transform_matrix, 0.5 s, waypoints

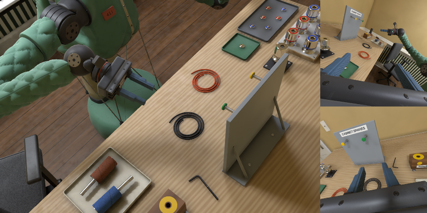R 657 -434 218, 94 13 -31, 11 -99 -7, 42. L 622 184 198, 14 -98 -12, -97 -16 20, 110. Camera 1057 -813 878, -41 44 -80, 83 54 -13
right matrix: 0.321 0.108 0.941 0.657 -0.035 -0.992 0.125 -0.434 0.946 -0.073 -0.315 0.218; gripper: 0.042
left matrix: 0.214 -0.966 0.143 0.622 -0.089 -0.165 -0.982 0.184 0.973 0.198 -0.121 0.198; gripper: 0.110

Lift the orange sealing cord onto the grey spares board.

right matrix: 0.558 -0.399 0.728 0.698 -0.370 -0.905 -0.212 -0.280 0.743 -0.151 -0.652 0.182
left matrix: 0.213 -0.967 0.143 0.622 -0.088 -0.165 -0.982 0.184 0.973 0.197 -0.120 0.198
